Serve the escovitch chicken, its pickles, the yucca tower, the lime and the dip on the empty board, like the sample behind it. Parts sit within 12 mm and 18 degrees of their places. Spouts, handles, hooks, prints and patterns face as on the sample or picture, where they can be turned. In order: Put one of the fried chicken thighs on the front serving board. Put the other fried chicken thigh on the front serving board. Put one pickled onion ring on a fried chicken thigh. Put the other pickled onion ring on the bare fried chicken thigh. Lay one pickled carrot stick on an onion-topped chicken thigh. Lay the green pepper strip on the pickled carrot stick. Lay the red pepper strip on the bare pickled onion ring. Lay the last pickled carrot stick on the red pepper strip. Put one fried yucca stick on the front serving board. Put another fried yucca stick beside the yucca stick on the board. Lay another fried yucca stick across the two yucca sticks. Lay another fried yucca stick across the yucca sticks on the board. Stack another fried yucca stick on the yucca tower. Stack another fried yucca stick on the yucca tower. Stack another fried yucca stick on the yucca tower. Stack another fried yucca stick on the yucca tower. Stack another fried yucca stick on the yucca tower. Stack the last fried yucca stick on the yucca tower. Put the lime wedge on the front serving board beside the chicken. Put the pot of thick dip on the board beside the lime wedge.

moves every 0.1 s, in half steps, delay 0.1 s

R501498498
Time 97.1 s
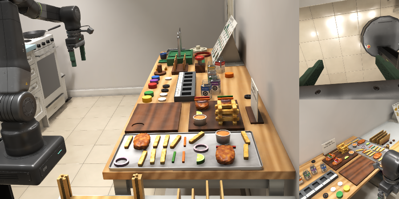C520 R405592655500600500481500402110e368499577

B504502500
B515507500
B529514500
B542520500
B549523500
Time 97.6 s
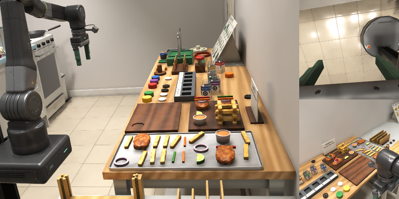C520 R416591658500600500481500402110e380500580

B551524500
B547522500
B538518500
B526512500
R495498496 B512505500
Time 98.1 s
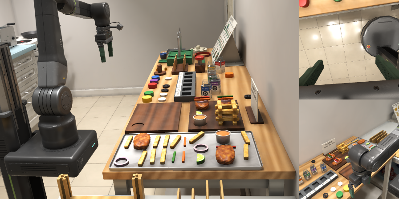C520 R441592664500600500481500402110e404499586

hold
hold
hold
hold
hold
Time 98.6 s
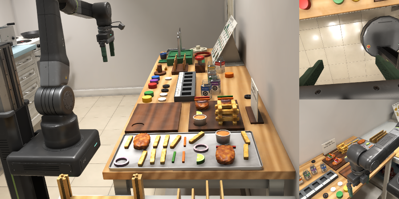C520 R441592664500600500481500402110e404499586

hold
hold
R504500480500490500460
R511500459500478500460
R519498430500472500460
R524498407500468500500
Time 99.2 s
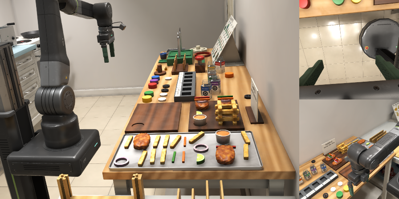C520 R443592659500600500492500400109e404498580

R526500393500468500464
R528502389500468500500
R529502392500466500500
R532502395498466499500
R545504407498466499500
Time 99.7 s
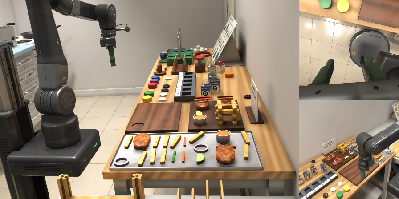C520 R450592631500600501522501402063e398496561

R561506421498466499500
R572506422498468499500
R570506420498468499500
R556506426498474499500
R541504438498480499500
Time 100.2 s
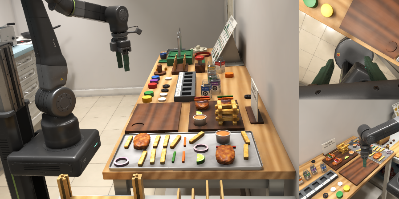C520 R466594609499600500550501414063e398496560

R535504444500482500500
R533504445500484500500
R529506442499484497500
R526506439499484497500
R525504437498484499500
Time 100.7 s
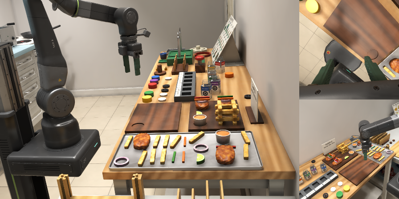C520 R474595594500600500564500423063e398496561

R523504436500484500500
R519506435500484500500
R515506433498484499500
R513506435498482499500
R513508435498482499500
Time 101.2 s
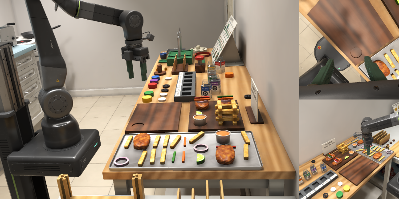C520 R480597576500600500575500434063e399496561

R508508435500484500500
R504508436500484500500
R500508435498484499500
R500510437498484499500
R496512440500484500500
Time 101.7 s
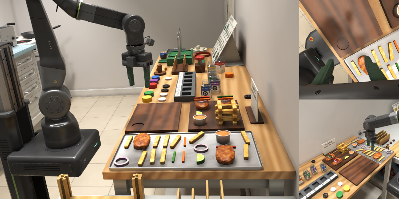C520 R481599559500600500584500446063e400496561

R494512441500484500500
R493512443498484499500
R491514443498482499500
R485524430498476499500
R479536415500470500500
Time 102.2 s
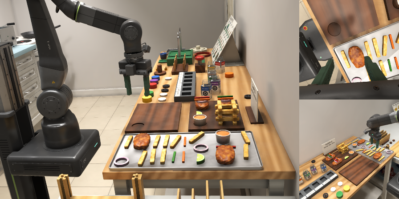C520 R480603543500600500592500461063e403496560

R484548421500468500500
R492556434498468499500
R497550459497470501500
R500536481498474499500
R501518496498484499500
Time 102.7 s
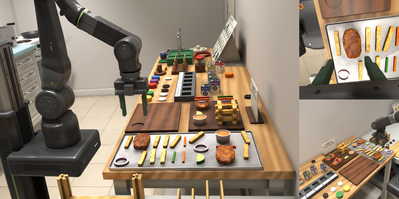C520 R477616526499600500599501488063e414497557

hold
R499500502500500500500
hold
R500502500
R506514500
R511532499
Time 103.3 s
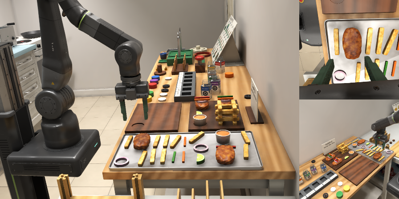C520 R477618526500600500600500493063e416498557

R513556498
R511572497
R507562498
R502540501
R499518502
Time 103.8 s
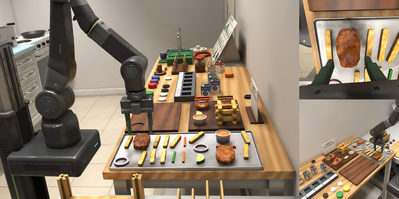C520 R480632526499600500600501493063e430501553

hold
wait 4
R498498499
hold
hold
R497500501
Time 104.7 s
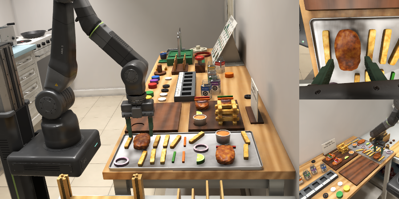C520 R480634526500600500600500493063e431502553

hold
R498502499
R499512497
R497524495
R497530497
R498532499
R497528501
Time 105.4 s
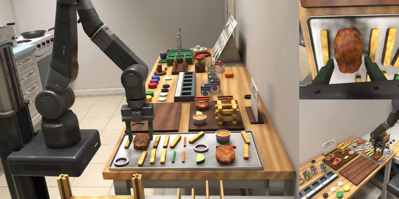C520 R479639525500600500600500493063e437504552

R497520501
R500510500
R500502500
hold
hold
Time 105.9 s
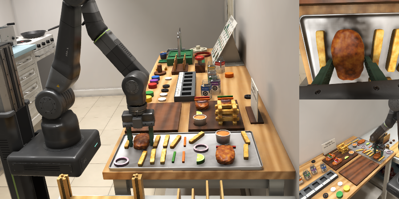C520 R480643525500600500600500493063e439505551

R497500501500500500497
R498500499500500500496
hold
R500498500
R499498502500500500497
hold
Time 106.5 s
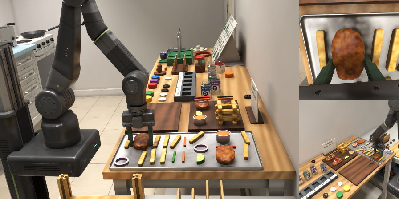C520 R480643525500600500600500493058e439505551

R497496501
R499482502
R500466506500502500497
R500460525500512500496
R500462544500524500508
